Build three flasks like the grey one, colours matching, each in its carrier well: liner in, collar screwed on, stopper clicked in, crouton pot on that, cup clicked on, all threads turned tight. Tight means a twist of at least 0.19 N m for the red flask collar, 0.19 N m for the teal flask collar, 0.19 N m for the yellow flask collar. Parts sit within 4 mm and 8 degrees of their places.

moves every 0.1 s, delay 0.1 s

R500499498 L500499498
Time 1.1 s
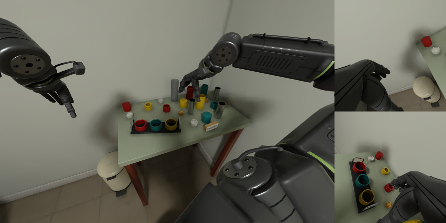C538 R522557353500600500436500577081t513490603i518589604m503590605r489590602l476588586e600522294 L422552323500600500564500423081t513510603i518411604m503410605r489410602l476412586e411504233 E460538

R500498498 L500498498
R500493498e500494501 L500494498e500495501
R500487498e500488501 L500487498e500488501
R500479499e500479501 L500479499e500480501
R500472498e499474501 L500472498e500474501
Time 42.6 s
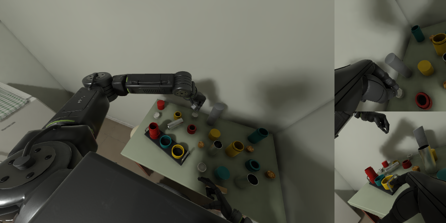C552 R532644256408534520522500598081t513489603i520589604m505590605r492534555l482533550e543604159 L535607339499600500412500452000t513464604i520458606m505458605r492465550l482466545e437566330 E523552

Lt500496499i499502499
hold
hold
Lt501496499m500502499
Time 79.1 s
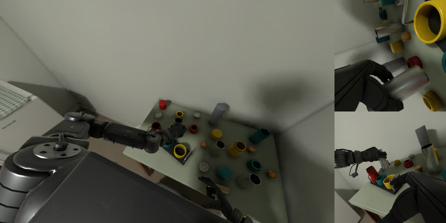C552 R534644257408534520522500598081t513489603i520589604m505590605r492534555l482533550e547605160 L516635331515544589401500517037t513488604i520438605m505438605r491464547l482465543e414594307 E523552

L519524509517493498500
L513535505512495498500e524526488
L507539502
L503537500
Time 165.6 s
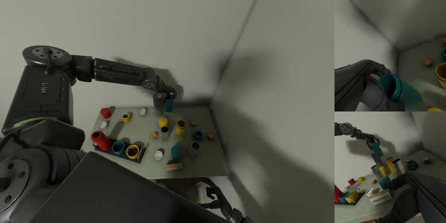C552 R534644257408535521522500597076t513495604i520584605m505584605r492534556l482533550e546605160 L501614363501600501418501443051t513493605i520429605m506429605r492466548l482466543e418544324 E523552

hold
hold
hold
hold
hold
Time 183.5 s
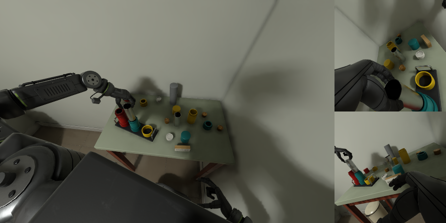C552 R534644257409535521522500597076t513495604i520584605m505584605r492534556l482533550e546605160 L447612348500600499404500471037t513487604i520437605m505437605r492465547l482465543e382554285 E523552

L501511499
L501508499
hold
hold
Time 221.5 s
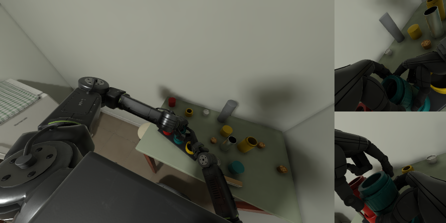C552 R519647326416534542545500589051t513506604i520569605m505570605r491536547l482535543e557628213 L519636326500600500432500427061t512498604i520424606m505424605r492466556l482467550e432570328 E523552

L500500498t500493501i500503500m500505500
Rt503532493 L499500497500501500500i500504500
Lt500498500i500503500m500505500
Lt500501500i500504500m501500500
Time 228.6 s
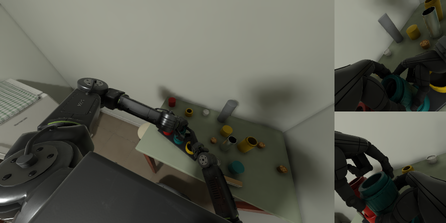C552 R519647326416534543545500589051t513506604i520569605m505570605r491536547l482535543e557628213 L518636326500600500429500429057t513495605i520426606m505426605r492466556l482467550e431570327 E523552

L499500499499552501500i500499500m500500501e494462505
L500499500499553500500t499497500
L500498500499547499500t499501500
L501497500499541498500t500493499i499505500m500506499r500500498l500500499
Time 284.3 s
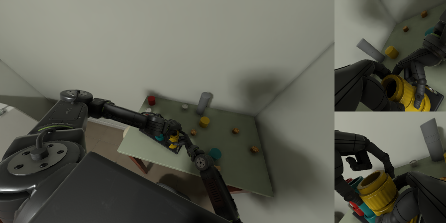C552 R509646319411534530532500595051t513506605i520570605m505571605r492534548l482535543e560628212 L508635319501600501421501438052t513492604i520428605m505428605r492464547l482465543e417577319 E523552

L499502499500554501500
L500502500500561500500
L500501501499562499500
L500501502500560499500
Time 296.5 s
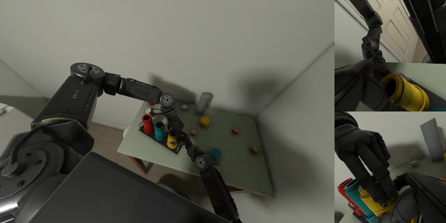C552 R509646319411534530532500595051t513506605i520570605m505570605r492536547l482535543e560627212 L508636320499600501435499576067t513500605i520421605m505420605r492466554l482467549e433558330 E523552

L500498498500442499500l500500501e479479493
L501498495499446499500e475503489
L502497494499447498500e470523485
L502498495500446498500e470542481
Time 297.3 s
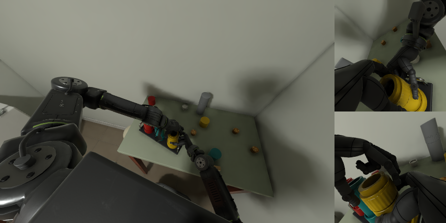C552 R509646319411534530532500595051t513506605i520570605m505570605r492536547l482535543e560628212 L508636318498600499406498467065t513500605i520422605m505422605r492466555l482467550e417566322 E523552

L502497501502466498500t500493500i500504500m500504500r500500499l500500499
Lt500501500i499500500m500501500r499500500l500500501
Li500499500
Lt500503500m500498500
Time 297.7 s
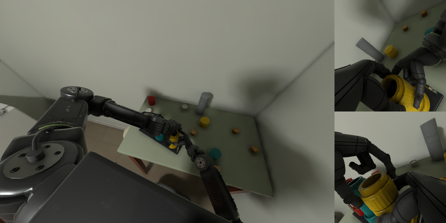C552 R509646320411534530532500595051t513506605i520570605m505570605r492536547l482535543e560627212 L508636319500600500424500435059t513496605i520425605m505425605r491466555l482467550e418574321 E523552

Lm500499500
Lr501500500
Lt500497500i500503500m500504500
Lt500496500i500505500m500505500
L500500498500501500500t500496500i500505500m500505500l500500499
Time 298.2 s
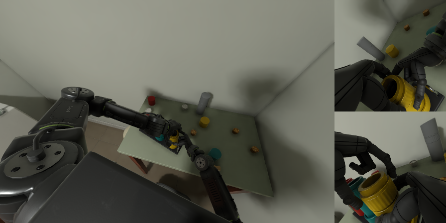C552 R509646319411534530532500595051t513506605i520570605m505570605r492536547l482535543e560627212 L508636319500600500424500435059t513497605i520425605m505425605r492466556l482467551e418575320 E523552

Lt500499500i500505500m500505500
Li500501500m500501500
Lt500490500i500504500m500504499r500500499
L500499498500503501500t501480499i499508500m500508499r500500497l501500498
L500499499500512500500t501476497i499511499m500511498
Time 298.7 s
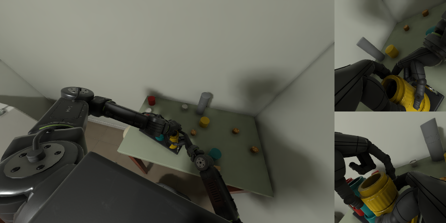C552 R509646319411534530532500595051t513506605i520569605m505570605r492536547l482535543e560627212 L508636319500600500424500435055t513496605i520428605m505428605r492466555l482467550e418575320 E523552

Rt503529495 L500499499500525500500i499512499e493481502
L500500499500542500500t501477497i499513499m500513498r500500498l501500498
L500500499500554501500r500500498
L500500499499559500500r500500498l500500498
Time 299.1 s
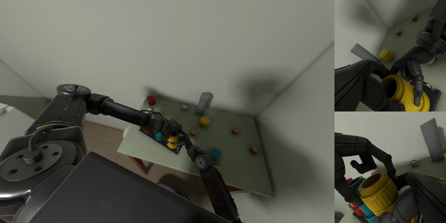C552 R509646319411534530532500595051t513506605i520569605m505570605r492536547l482535543e560628212 L508636319500600500412500452053t513493605i520428605m505428605r492466552l483467548e417571321 E523552

L500500500499558499500r499500498l500500498
L500500502500556499500e525463517
L501499503500554499500r500500498l500499498e522486512
L501499502500555499500
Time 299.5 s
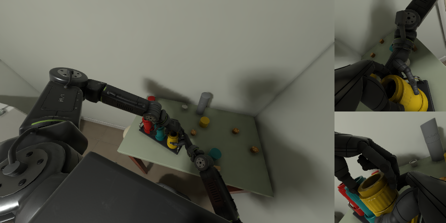C552 R509646319411534530532500595051t514505605i520569605m505570605r492536547l482535543e560627212 L508636319499600500401499511052t512493605i520428605m505428605r492467550l483467545e420558325 E523552

L502499500499560499500
L501499499499565499500r500499499l500499499
L502499498499568499500e546514513
L502499498499568500500e553505514
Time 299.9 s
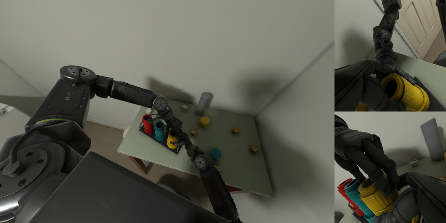C552 R509646320411534530532500595051t514506605i520570605m505570605r492536547l482535543e559628212 L508636320499600501424499565052t514493605i520428605m505428605r492466548l482466544e427560328 E523552

L502499498499560500500t498478497i499514499r499499499l500499499
L501499498499550501500t499484499i499510500m500509499
L500499498499533501500t500495500i500503500m500503500r500500501l500501500
Rt500529495 L499500498500519501500t500501500i500499500m500499500r501501501l500501501
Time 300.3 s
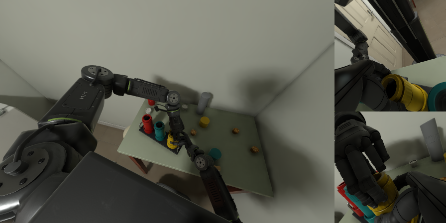C552 R509646320411534530532500595051t514506605i520570605m505570605r492536547l482535543e559627212 L509636320501600500478500598053t514493605i520428605m505428605r491465547l482465543e440561331 E523552

L499500498t500501500i500499500m500499500
Lt500502500i500498500m500498500
Lt500502500i500498500m500498500
L500499499500498501500t500506500i500495500m500494500r500500501l500500501
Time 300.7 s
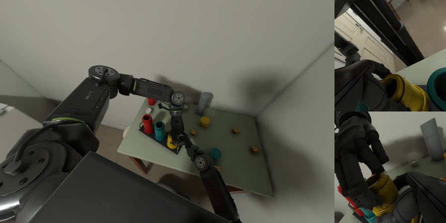C552 R509646319411534530532500595051t513506605i520569605m505570605r492536547l482535543e559628212 L509636319501600500494500600057t514495605i520425605m505426605r492466548l482466544e444562332 E523552

L500499499500488501500t499505500m500495500r500501502l500500502e492498499
L500499499500475500500i500498500m500497500r499500504l500501502
L500500499500458500500t499501500l501502503e469496495
L499500498500445500500r499500504l500500503
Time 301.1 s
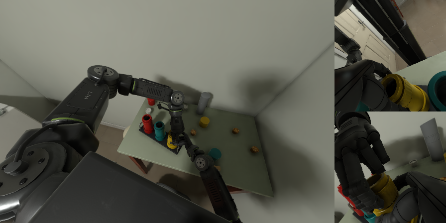C552 R509646319411534530532500595051t513506605i520569605m505570605r492536547l482535543e559627212 L508636320500600500485500599067t514500605i520421605m505421605r492467550l482466545e442562331 E523552

L499500499500436500500t499500500r500499503l500500503
L499499498500433499500r500500502e458485489
L499499499500435499500r500500502
L500498498500439499500r500500501l501500501e475481492
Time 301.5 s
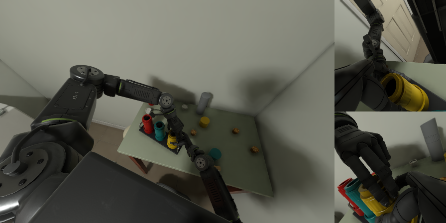C552 R509646319411534530532500595051t513506605i520569605m505570605r492536547l482535543e560627212 L508636320499600501432499573067t513500605i520421605m505421605r492466554l482467549e430560329 E523552

L501497496500442499500e471501488
L502497494499444498500e468527482
L502497495500442498500e470542479
L502498499501437498500
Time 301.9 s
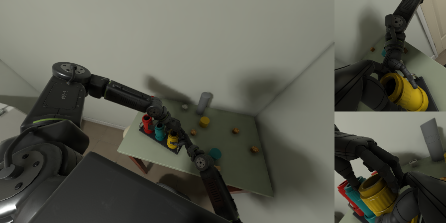C552 R509646319411534530532500595051t513506605i520569605m505570605r492536547l482535543e559627212 L508636319497600500402498520067t513500605i520421605m505421605r492466556l482467550e421558326 E523552

L502497502502435498500t500498500i500502500m500503500
L503497503502440497500t500497500i500503500m500502500
L503497503502451497500t500501500i500501500m500501500
L502497501502468498500t500499500i500502500m500501500
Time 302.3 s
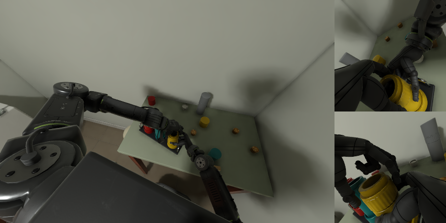C552 R509646319411534530532500595051t513506605i520569605m505570605r492536547l482535543e560627212 L508636319498600499409498458064t513499605i520423605m505422605r492466556l482467550e416571320 E523552

Lt500491500i500506500m500506499r500500499l500500499
Lt500499500i500501500m500501500r500501500l500500501
L500500499i500498500r500501500
Lr500500501l500500501
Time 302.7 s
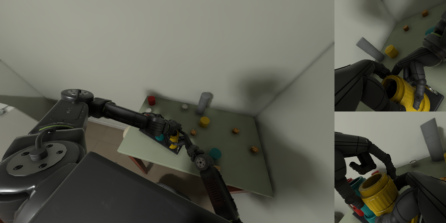C552 R509646320411534530532500595051t513506605i520569605m505570605r492536547l482535543e560628212 L509636319500600500424500435057t513495605i520426605m505426605r492466555l482467549e418576320 E523552

Lr500499500
hold
hold
L500500499
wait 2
L500500498t500498500i500505500m500504500
L499500498t500497500i500506500m500505500
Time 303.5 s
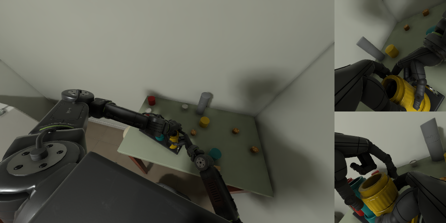C552 R509646320411534530532500595051t513506605i520569605m505570605r492536547l482535543e560627212 L509636319500600500424500435062t513498605i520423605m505424605r492466555l482467550e418577320 E523552

L499500498500501500500m500505500
Lt500497500i500505500m500505500
Li500501500m501500500
L500499498500502500500t500497500i500503500m500502499
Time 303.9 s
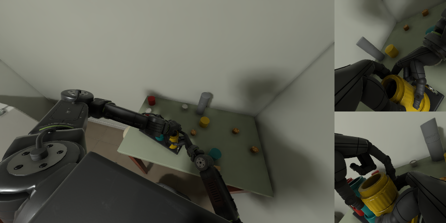C552 R509646319411534530532500595051t513506605i520569605m505570605r492536547l482535543e560627212 L508636319500600500424500435055t513496605i520428605m505428605r492466555l482467550e418577319 E523552

L500499498500511500500t500488500i499507500m500507499r500500498l500500498
L500499498500523500500t501479498i499512499m500512498
L500500498500540501500t501478498i499513499m500512498r500500497l501500498e492473505
L499501498500553501500t500478497i499514499m500512498l501500498
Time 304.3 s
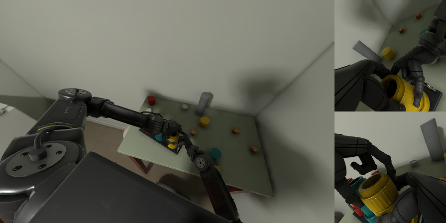C552 R509646319411534530532500595051t513506605i520569605m505570605r492536547l482535543e560627212 L508636319500600500416500446053t513494605i520428605m505429605r492466554l482467549e416575319 E523552

L500500499499560500500r500500498
L500500500499562500500t501479497m500513498r500500498l500500498
L500500502499560499500t503479498r500500498l500500498
Rt503530495i498487499m499488498 L500500503500559499500
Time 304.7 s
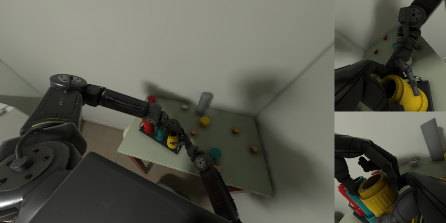C552 R509646319411534530532500595051t513505604i520569605m505570605r492536547l482535543e559628212 L508636319498600500400498504052t511493605i520428605m505428605r492466551l482467546e417564323 E523552

L501499502500560499500r500500498l500500498
L501499500499564499500
L501499499498567499500e541513513
L501499498498570499500t499479497r500499498l500499499
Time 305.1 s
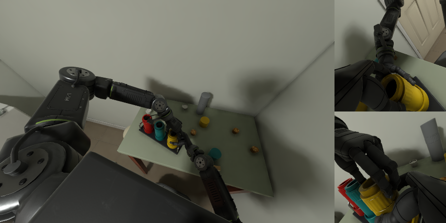C552 R508646320411534530532500595052t514506605i520570606m505570605r492536547l482535543e559628212 L508636320499600501421498562052t514493605i520428605m505429605r492466549l482467544e424560327 E523552

L501499499498566499500
L501499498499558500500e547504510
L501499498499544500500t500488499i500508500m500507499e540497508
L501499498500528501500t501499500i500501500m500501500r500500501
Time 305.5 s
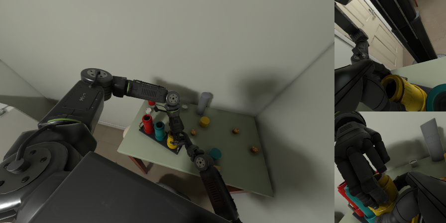C552 R509646320411534530532500595051t514506605i520570606m505570605r492536547l482535543e559628212 L508636319501600500476500597052t513494605i520428605m505429605r492465548l482466543e438563330 E523552

Lt501500500i500499500m500499500l500501500e519490504
Rt501529495i499485498 L500499499t500501500i500498500m500498500
Lt500501500i500498500m500498500
Lt500502500i500497500m500497500
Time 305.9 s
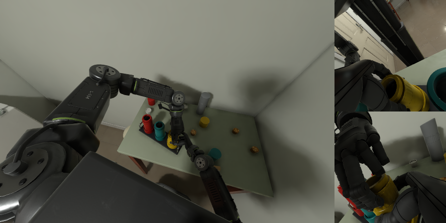C552 R509646319411534530532500595051t514506605i520570606m504570605r492536547l482535543e559628212 L508636319500600500494500600057t514496605i520426605m505427605r492465549l482467544e445561332 E523552

L500500499500495500500t499505500i500495500m500493500r500500502l500500502
L500500499500485500500t499504500m500495500r500501504l500500503
L500500499500470500500t499503500r500501503
L499499499501454500500t499501500l501500504
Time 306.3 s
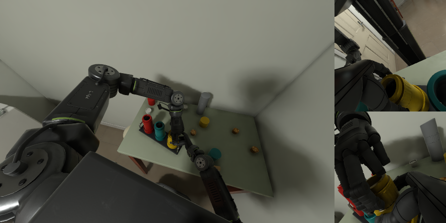C552 R509646319411534530532500595051t514506605i520570606m505570605r492536547l482535543e559627212 L508636319500600500487500599066t514500605i520421605m505421605r492466551l482467546e444561332 E523552

L499499499501442500500r500500502e456494491
Rt500529494 L499499498500435500500l500500503
L499499498500434499500e461482490
L500499498500438499500r500500502l500500501
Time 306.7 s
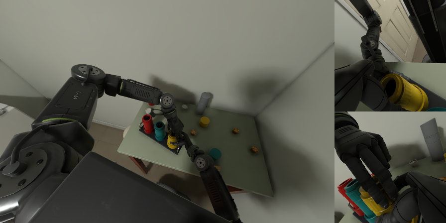C552 R509646319411534530532500595051t513506605i520570605m504570605r492536547l482535543e560627212 L508637320498600501435498576067t513501605i520421605m505421605r492466554l482467549e433560330 E523552

Re499501501 L500498498500442498500e478481493
L501498496499446498500e474502489
L502498495499446498500e469525484
L502498496499444498500e470543480
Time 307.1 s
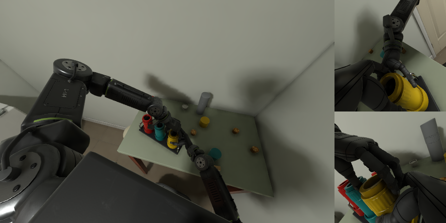C552 R509646319411534530532500595051t512506604i520570605m504570605r492536547l482535543e559628212 L508637320498600501405498531067t513501605i520421605m505421605r492466555l482467550e424554327 E523552

L502498499501439498500e478549480
L502497502502436498500t500497500i500502500m501502500
L502497503502441498500t500496500i500503500
L502496503502451498500t500501500i500501500m500501500
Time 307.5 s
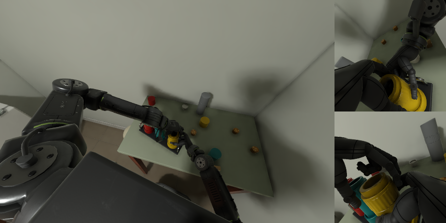C552 R509646319411534530532500595051t512506604i520570605m504571605r492536547l482535543e560628212 L508637318498600499406498465065t513499605i520422605m505422605r492466555l482467550e417567322 E523552

L502497501502468498500t500498500i500502500m500502500
Lt499500500i500501500m500501500
Lt500499500
hold
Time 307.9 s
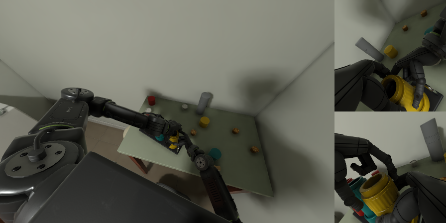C552 R509646320411534530532500595051t512506604i520570605m504570605r492536547l482535543e559628212 L509636319500600500424500435062t513498605i520424605m505423605r492466555l482467550e418575320 E523552

Li500499500
hold
L500500499t500498500i500504500m500504500
L499500499t500496500i500505500m500505500
L499500499500501500500i500505500m500505500
Lt500496500i500501500m500502500
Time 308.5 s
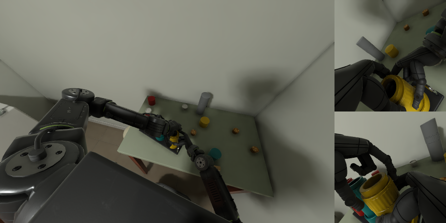C552 R509646320411534530532500595051t512506604i520570605m504570605r492536547l482535543e559628212 L508636319500600500424500435058t513496605i520426605m505426605r492466555l482467550e418576320 E523552

Rt502529495m500486497 Lt499500500m500501500
Lt500485499i499509500m500508499r500500499l500500499
L500499499500503501500t502471495i499516499m499515497r500500497l500500498
L500499499500513501500t503463491i498520497m499519495l501500498e496489502
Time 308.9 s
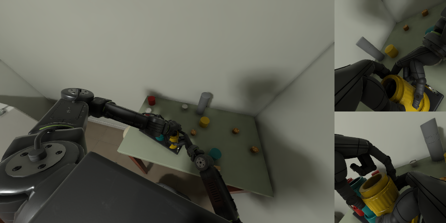C552 R509646320411534530532500595051t513506604i520570605m505570605r492536547l482535543e559628212 L508636319500600500424500435053t513493605i520428605m505427605r492466555l482467550e418576320 E523552

L500500499500527501500i498520497l501500498
L500500499500545501500t502463490i498522497m500521495r500500498l501500498
L499500499499556500500r500500498l500500498e499460510
L499500499499560499500r499500498l500500498
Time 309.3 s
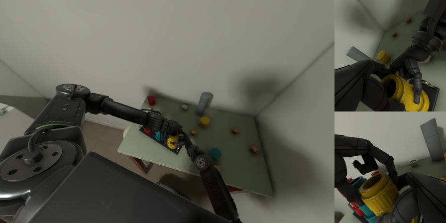C552 R509646320411534530532500595051t513506604i520569605m504570605r492536547l482535543e559628212 L508637319499600500412499453051t514492605i520428605m504428605r492466552l483467547e417572321 E523552

L500500500499558499500r499500498l500500498
L500500502500556499500e525465517
L501500503500555499500r500499498l500500498e523489512
L501499502500554499500
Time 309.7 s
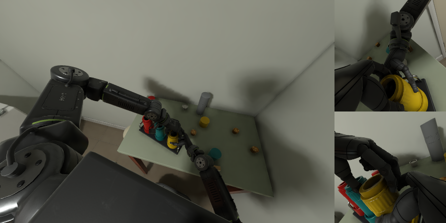C552 R509646319411534530532500595051t513506604i520569605m505570605r492536547l482535543e559628212 L508636319499600500402499520051t512492605i520428605m504428605r491467549l482467545e420558325 E523552

L501499500499551499500
L501499499499547499500
L501499499499541499500t500464490i498523496r500499499l500499499
L501499499499537500500
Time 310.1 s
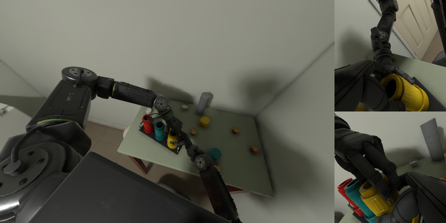C552 R509646320411534530532500595051t513506604i520569605m504570605r492536547l482535543e559628212 L508636320500600501425499566051t514492605i521428605m504428605r492466548l482467544e426560327 E523552

L501499499499532500500
L501500498500529500500e522503506
L501500498500525500500
L500499498500521500500
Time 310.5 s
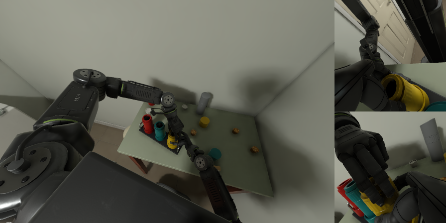C552 R509646320411534530532500595051t514506604i520569605m504570605r492536547l482535543e559628212 L508636320500600500451500587051t515492605i520428605m504429605r492465547l482466543e432563329 E523552

L500499499500515501500t497463490i498522497r500499499l500499500
hold
Rt499529495i499486498m501488498
Lt495463490m502519496
